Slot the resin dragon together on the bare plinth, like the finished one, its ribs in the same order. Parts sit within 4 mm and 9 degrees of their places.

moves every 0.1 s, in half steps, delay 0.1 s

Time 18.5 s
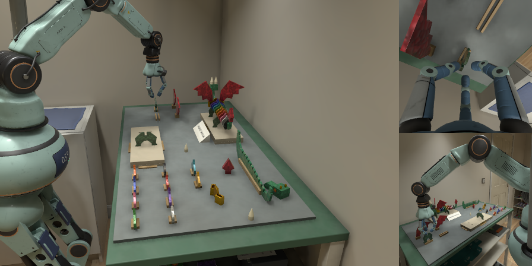C523 R446606615500600499402500482026t500479647i518510647m482510647e404500554

hold
hold
hold
R502510501
R502524501
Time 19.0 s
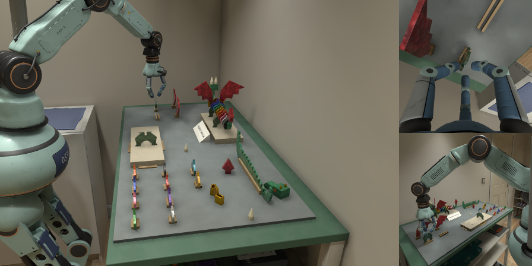C523 R446607615500600500402500482026t500479647i518510647m482510647e404500554

R502532501
R502534501
R500530500
R500524500
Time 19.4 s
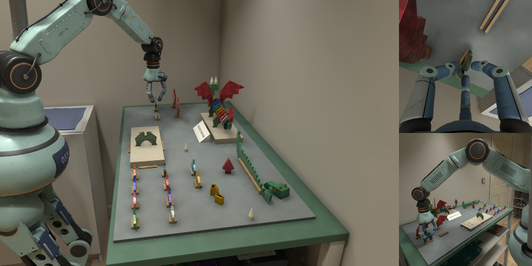C523 R447614616500600500402500482026t500479647i518510647m482510647e406503556

hold
R500504500
Rt500506500i496498500m505497500
hold
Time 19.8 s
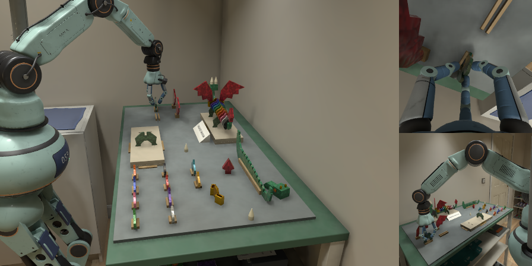C523 R447616616500600500402500482026t500479647i518510647m482510647e406504556

Rt500506500i496498500m505497500
Rt500506500i495497500m505497500
Rt500505500m505497500
Rt500506500i495497500m505497500
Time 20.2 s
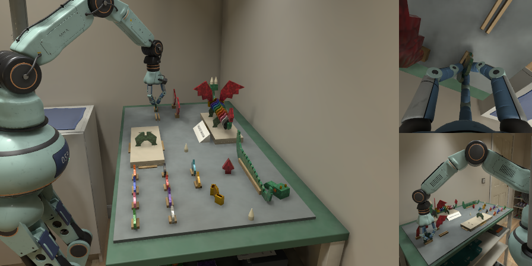C523 R447616616500600500402500482012t500487647i513508647m488507647e406504556

Rt500500499i495497499m501499499
Ri495497499
Ri494496499
Rt500502499i499499499m502498499
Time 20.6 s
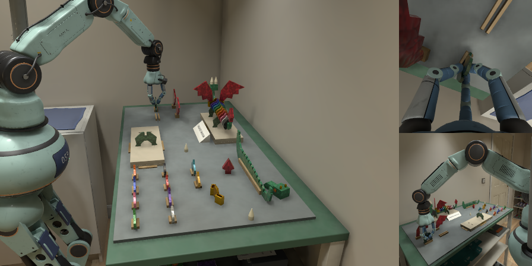C523 R447616616500600500402500482009t500486647i509506647m490506647e406504556

Rt500508497i495496496m508495496
Rt500513494i490493492m513492492
Rt500515493i486490490m515490490
Rt500514493
